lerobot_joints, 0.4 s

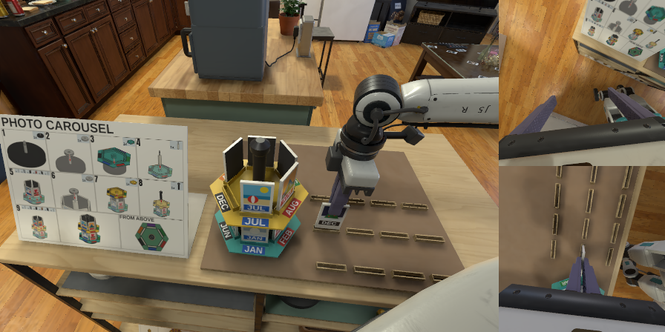R joints 113 77 -123 123 -91 79 -13, 356 -348 907, 0 0 -100, -84 54 0, 5. L joints -15 132 29 95 131 -94 23, 403 362 1175, 0 0 -100, 0 -100 0, 128. Torso joints 375. Base. Head -26 44. Camera 144 -36 1348, 65 -32 -69, -44 -90 0
{"right_j1.pos": 113.2, "right_j2.pos": 77.4, "right_j3.pos": -122.5, "right_j4.pos": 123.0, "right_j5.pos": -91.1, "right_j6.pos": 79.1, "right_j7.pos": -13.2, "right_grip.pos": 4, "left_j1.pos": -15.0, "left_j2.pos": 131.8, "left_j3.pos": 29.1, "left_j4.pos": 95.4, "left_j5.pos": 130.8, "left_j6.pos": -93.7, "left_j7.pos": 23.1, "left_grip.pos": 100, "t1.pos": 375.4, "forward.pos": 0.0, "left.pos": 0.0, "turn_left.pos": 0.0, "pan.pos": -26.0, "tilt.pos": 43.9}

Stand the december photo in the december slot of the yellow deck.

{"right_j1.pos": 120.6, "right_j2.pos": 78.1, "right_j3.pos": -114.1, "right_j4.pos": 122.8, "right_j5.pos": -81.7, "right_j6.pos": 91.7, "right_j7.pos": -12.4, "right_grip.pos": 0, "left_j1.pos": -15.0, "left_j2.pos": 131.8, "left_j3.pos": 29.1, "left_j4.pos": 95.4, "left_j5.pos": 130.8, "left_j6.pos": -93.7, "left_j7.pos": 23.1, "left_grip.pos": 100, "t1.pos": 375.4, "forward.pos": -0.2, "left.pos": 0.0, "turn_left.pos": 0.0, "pan.pos": -26.1, "tilt.pos": 43.9}
